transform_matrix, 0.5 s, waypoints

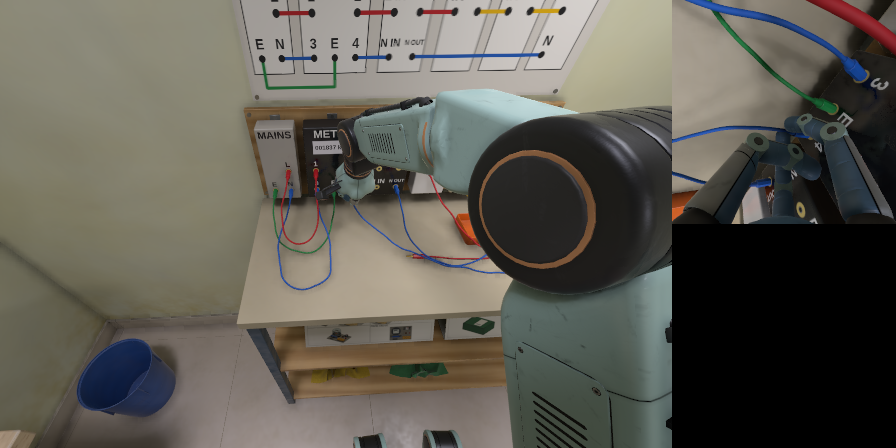R 612 135 76, 41 1 -91, 91 0 41, 16, tips 0 28 102, 9 4 144, -9 4 144. Base. Camera 75 205 535, 70 -4 -72, -6 -100 0
matrix: -0.005 0.914 0.406 0.612 1.000 0.002 0.009 0.135 0.007 0.406 -0.914 0.076; gripper: 0.016; thumb: 0.000 0.028 0.102; index: 0.009 0.004 0.144; middle: -0.009 0.004 0.144
base: 0.000 0.000 0.000

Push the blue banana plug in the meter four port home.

matrix: -0.005 0.914 0.405 0.611 1.000 0.002 0.009 0.135 0.007 0.405 -0.914 0.076; gripper: 0.014; thumb: 0.000 0.028 0.100; index: -0.008 -0.003 0.132; middle: 0.008 -0.002 0.132
